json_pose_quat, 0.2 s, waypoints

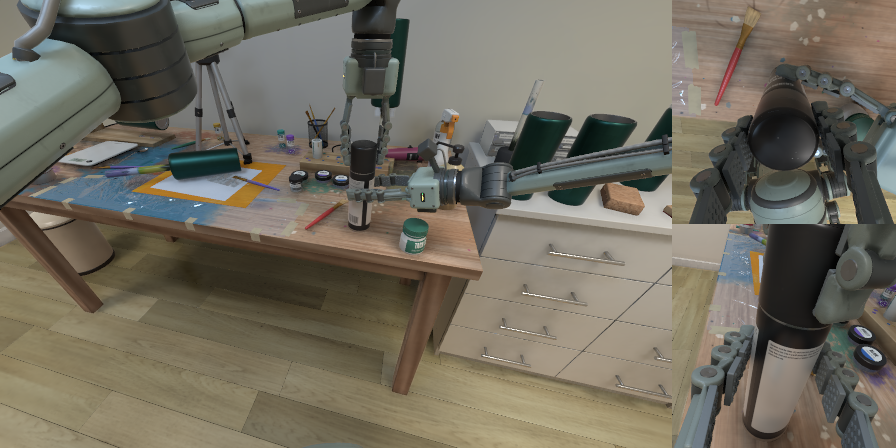R 651 -83 794, 48 84 -25, 87 -50 0, 51. L 652 -82 868, 1 1 -100, 3 -100 -1, 51. Camera 155 -4 1068, 80 -4 -60, -5 -100 0
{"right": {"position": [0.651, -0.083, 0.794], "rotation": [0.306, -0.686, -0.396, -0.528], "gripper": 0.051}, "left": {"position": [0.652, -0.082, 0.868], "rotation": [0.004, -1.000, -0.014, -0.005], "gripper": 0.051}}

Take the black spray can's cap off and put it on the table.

{"right": {"rotation": [0.307, -0.686, -0.395, -0.528], "gripper": 0.042}, "left": {"position": [0.652, -0.082, 0.872], "rotation": [0.004, -1.000, -0.013, -0.005], "gripper": 0.042}}
